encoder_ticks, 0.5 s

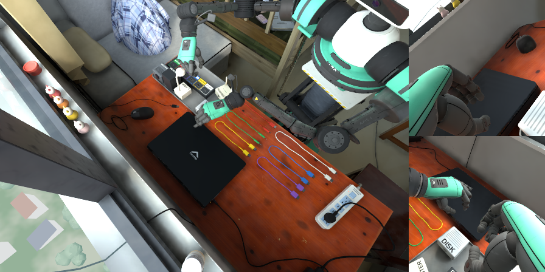R joints 59 61 -28 87 100 -82 -12, 538 -305 210, -19 31 -93, 82 57 3, 13, tips 17 27 106, 17 66 108, 6 43 74, -10 40 66, -22 39 60. L joints 71 2 -77 78 4 -64 69, 612 -164 95, 41 -11 -90, -87 23 -43, 26, tips 15 -22 124, 21 -62 125, 4 -65 125, -12 -69 122, -28 -105 102. Torso joints 211. Base. Camera 816 218 878, -19 -36 -91, -85 53 -3
2718,2742,1730,3039,3184,1112,1908,13,17,27,106,17,66,108,6,43,74,-10,40,66,-22,39,60,2859,2067,1172,2939,2094,1320,2829,26,15,-22,124,21,-62,125,4,-65,125,-12,-69,122,-28,-105,102,211,0,0,2048

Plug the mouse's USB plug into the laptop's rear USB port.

2717,2742,1731,3037,3185,1112,1906,13,17,27,107,17,66,108,6,44,74,-10,40,65,-21,39,59,2859,2065,1171,2935,2094,1321,2829,12,15,-28,124,21,-52,125,4,-55,125,-13,-59,122,-28,-105,102,211,0,-36,2078
